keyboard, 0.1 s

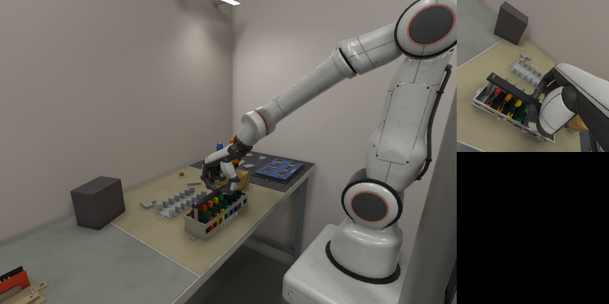R -34 393 760, 0 100 -1, -81 0 58, 4, tips 25 49 154, 25 84 156, 9 64 89, -15 60 80, -31 59 72. Base. Camera 494, 0 30 95, 100 1 0

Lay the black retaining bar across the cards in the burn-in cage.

> thumb 1 -1 0 index 0 2 0
